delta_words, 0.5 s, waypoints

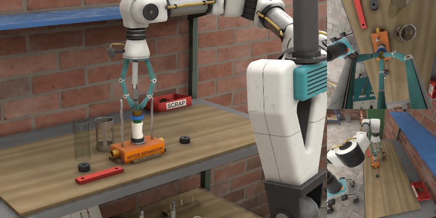R -82 462 1591, 0 100 -1, 5 1 100, 14, tips 0 -14 199, 12 6 199, -12 6 200. Base. Camera 637, 0 29 96, 100 1 0

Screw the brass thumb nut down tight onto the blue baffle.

R right 0 ccw 76 tipleft 1 close 1t500500500i500500500m500500500 B500500500
